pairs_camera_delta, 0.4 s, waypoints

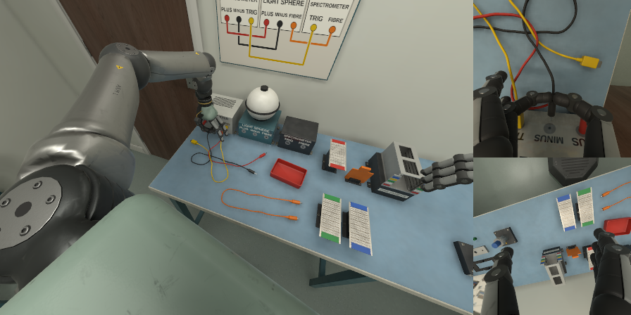R 459 73 333, 0 63 78, -84 -43 34, 126, tips 0 -75 145, 23 74 147, 0 74 147, -23 74 147. L -129 -120 837, 1 73 68, -92 -26 29, 0, tips 0 11 129, 23 -78 145, 0 -7 131, -23 -78 145. Base. Head 33 51. Camera 1476, 0 -62 -78

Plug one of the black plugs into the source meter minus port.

R: position x=+0 y=+0 z=+0 | L: position x=+6 y=-8 z=+7 rotation rx=+0.4 ry=-0.3 rz=-0.4 thumb thumb_x=+0 thumb_y=-8 thumb_z=-5 index index_x=+0 index_y=+0 index_z=+0 middle middle_x=+0 middle_y=+12 middle_z=-8 ring ring_x=+0 ring_y=+0 ring_z=+0 | base forward=+0 left=+0 turn_left=+0.0
